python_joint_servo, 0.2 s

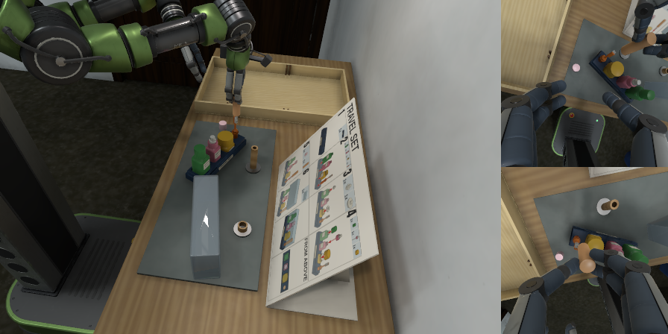R joints -39 35 60 27 -70 131, 543 207 195, -1 -7 -100, -9 -99 8, 11, tips 0 -14 145, 12 15 146, -12 14 146. L joints 34 -15 119 57 -98 74, 421 285 204, 41 -12 -90, 21 -95 22, 50, tips 0 34 145, 12 -33 147, -12 -33 147. Torso joints 759. Base. Camera 653 -553 713, -5 69 -72, 99 13 5
right.servo_j([-0.683, 0.607, 1.041, 0.463, -1.220, 2.280])
right.gripper.move(0.011)
right.move_thumb(0.000, -0.014, 0.145)
right.move_index(0.012, 0.015, 0.146)
right.move_middle(-0.012, 0.014, 0.146)
left.servo_j([0.591, -0.266, 2.069, 0.999, -1.715, 1.293])
left.gripper.move(0.050)
left.move_thumb(0.000, 0.034, 0.145)
left.move_index(0.012, -0.033, 0.147)
left.move_middle(-0.012, -0.033, 0.147)
torso.move(0.759)
base.move(0.000, 0.000, 0.000)

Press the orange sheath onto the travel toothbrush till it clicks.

right.servo_j([-0.707, 0.630, 0.985, 0.455, -1.170, 2.295])
right.gripper.move(0.000)
right.move_thumb(0.000, -0.004, 0.141)
right.move_index(0.012, 0.007, 0.144)
right.move_middle(-0.012, 0.006, 0.144)
left.servo_j([0.590, -0.267, 2.070, 0.999, -1.714, 1.294])
left.move_thumb(0.000, 0.033, 0.145)
left.move_index(0.012, -0.032, 0.146)
